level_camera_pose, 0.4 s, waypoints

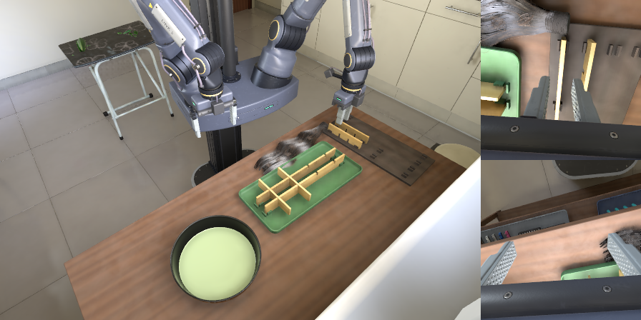R -97 585 703, 0 100 0, 88 0 47, 110. L 336 656 815, 0 100 0, 77 0 64, 26. Base. Camera 748, -3 72 69, 100 4 0
R476646426500600500588500547110 L584664454500600500577500564026 B500500500

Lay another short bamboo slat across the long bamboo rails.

L588675449
